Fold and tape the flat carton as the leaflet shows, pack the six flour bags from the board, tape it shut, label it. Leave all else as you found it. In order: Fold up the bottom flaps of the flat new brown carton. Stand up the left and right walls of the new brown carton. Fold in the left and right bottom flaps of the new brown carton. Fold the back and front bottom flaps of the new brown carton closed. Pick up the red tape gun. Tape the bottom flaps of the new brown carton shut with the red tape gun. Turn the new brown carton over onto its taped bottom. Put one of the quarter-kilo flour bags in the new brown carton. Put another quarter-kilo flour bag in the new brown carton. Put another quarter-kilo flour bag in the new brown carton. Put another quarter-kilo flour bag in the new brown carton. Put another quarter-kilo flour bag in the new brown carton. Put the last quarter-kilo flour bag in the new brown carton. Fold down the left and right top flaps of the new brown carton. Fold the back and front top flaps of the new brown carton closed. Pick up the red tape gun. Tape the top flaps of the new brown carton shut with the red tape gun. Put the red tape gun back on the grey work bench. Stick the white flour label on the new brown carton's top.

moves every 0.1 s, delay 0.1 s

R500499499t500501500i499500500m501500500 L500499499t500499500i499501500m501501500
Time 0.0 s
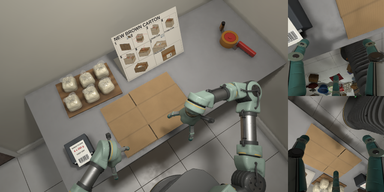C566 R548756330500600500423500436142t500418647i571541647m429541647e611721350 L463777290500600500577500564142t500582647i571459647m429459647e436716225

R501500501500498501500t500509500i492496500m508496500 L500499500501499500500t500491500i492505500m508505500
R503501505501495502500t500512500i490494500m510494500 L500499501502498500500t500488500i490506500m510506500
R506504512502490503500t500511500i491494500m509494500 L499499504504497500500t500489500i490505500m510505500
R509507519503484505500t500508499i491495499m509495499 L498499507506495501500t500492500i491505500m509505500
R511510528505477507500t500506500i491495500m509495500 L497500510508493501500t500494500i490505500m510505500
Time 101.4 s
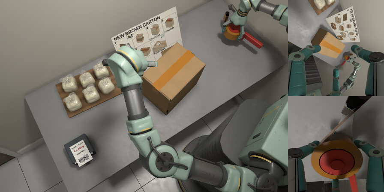C566 R638782484501600500600499497099t500446647i550529647m446529646e682708431 L494680363514584552454459578088t500552647i545474647m455474646e510663273

R500506498t499527495i469485495m544473489
R501517498t499527495
R501530499t499527495
R502539499t499527495m544474489
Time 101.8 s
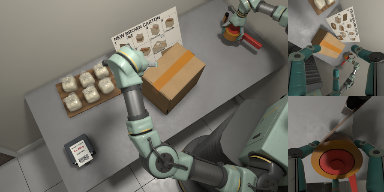C566 R638785484501600501600499497099t500446647i549529647m446529646e682709431 L494680363514584553454458578088t500552647i545474647m455474646e510663273

R502544499t499527495
R502540499t499527495
R502532498t499527495
R501522498t499527495
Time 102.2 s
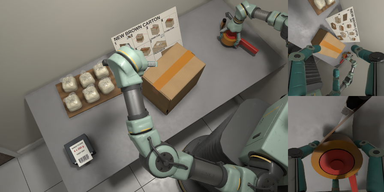C566 R638799485501600500600499497099t500446647i550529647m446529646e679715431 L494680363514584552454459578088t500552647i545474647m455474646e510663273

R501514498501500500500t499524497i472486496m540476491
R500507498t499511500i487494500m519489500
Rt500499500i501500500m500500501
R501499498t500499500i501501500m499501500
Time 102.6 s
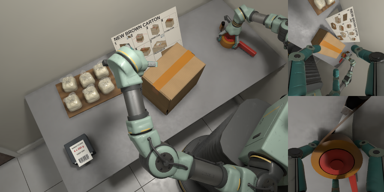C566 R638804485501600501600499497100t500445647i550529647m446529646e677719430 L494680363514584553454459578088t500552647i545474647m455474646e510663273

Rt500498500i502502500m498501500
Rt500497500i503502500m497501500
Rt500488500i508505500m492505500
Rt500484500i511506500m490507500
Rm494505500
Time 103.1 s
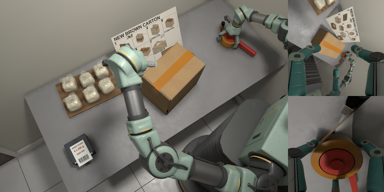C566 R639804485501600501600499497112t500439647i555532647m441532647e677719430 L494680363514584553454459578088t500552647i545474647m455474646e510663273

Ri504502500m499502500
Rm502500500
hold
hold
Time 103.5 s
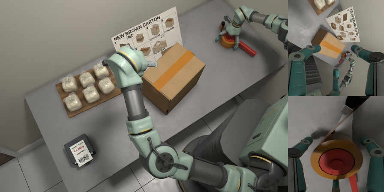C566 R639804485501600501600499497131t500427647i563537647m436537647e677719430 L494680363514584553454459578088t500552647i545474647m455474646e510663273

hold
R500494498
R500490498
R500480498
R500471498t500505500i497498500m503498500 Lt500496500i496502500m504502500
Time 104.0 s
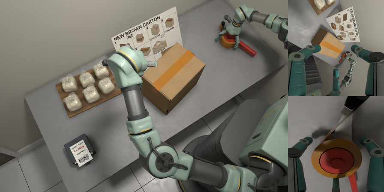C566 R639803485501600501600499497130t500426647i563537647m437536647e677718430 L494680363514584553454459578088t500552647i545474647m455474646e510663273

R498459497500500501500t500512500i490494500m510495500 L501500497t500495500
R496449495499501501500t500511500m510495500 L501503497t500495500i493504500m504503500
R489445490497501502500t500508500i491494500m510495500 L502511497500501499500t500495500i496503500m504503500
R481445483496502504500t500505500i490494500m510494500 L502520497500502498500t500495500i496503500m504503500
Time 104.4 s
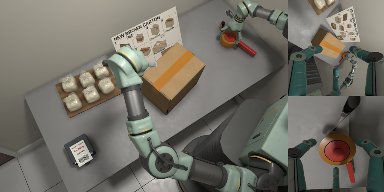C566 R638791484500600501600500496109t500437647i554532647m446532647e680713430 L494681363514584552454459578078t500547647i540477647m459476646e509663273

R470450475493503506500t500504500i490494500m510494500 L503531496499504497500t500495500i496502500m504502500
R461456468491504508500t500505500i490494500m510494500 L503540496499504497500i495503499m505502499
R454461463490505509500t500507500i490494500m510494500 L504548496498505496500t500489498i485508497m514508497
R451464460489505509500t500508500i495497500m504497500 L505552496499505496500t500496500i496502500m504502500
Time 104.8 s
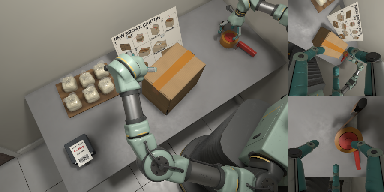C566 R628777477493600494600506493087t500443647i543525647m458525647e682708431 L495690362518584551456461580066t500541647i535480646m464479646e507668271

R449466458488505510500t500509500i496498500m504497500 L505554495499506495500t500502500i503498501m498499501
R448466457488505510500t500508500i497498500m503498500 L506554495499506495500
R448467457487505510500t500502499i495497499m505497499 L505554495498506495500
R448467457487505510500t500511498i482490496m518490496 L506555495498506495500
